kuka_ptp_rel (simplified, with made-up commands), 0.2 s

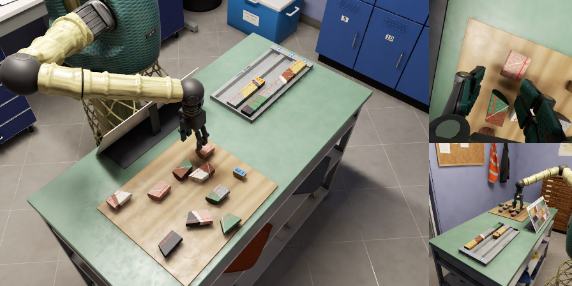R joints 131 58 43 116 -75 -72 -39, 653 -337 106, 0 1 -100, 100 -8 0, 60. Torso joints 609. Base. Camera 1223 -1081 1210, -35 54 -77, 84 54 0

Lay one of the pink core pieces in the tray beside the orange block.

PTP_REL {A1 1.93, A2 5.11, A3 -1.79, A4 -1.89, A5 -1.38, A6 -2.73, A7 -6.31}
